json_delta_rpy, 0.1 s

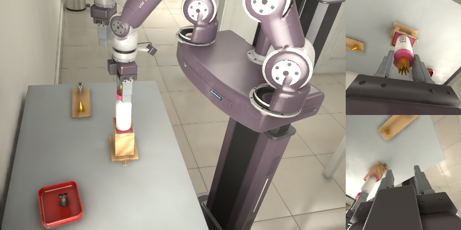R 295 -386 296, -1 0 -100, -63 -77 1, 50. L 327 -144 232, 1 1 -100, 11 99 1, 43. Base. Camera 638 615 798, -43 -66 -61, -87 48 10

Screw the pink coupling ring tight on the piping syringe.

{"left": {"position": {"x": 0.0, "y": -0.1, "z": 0.0}, "rotation": {"roll": 0.4, "pitch": 0.2, "yaw": -11.4}, "grip": 0.35}}
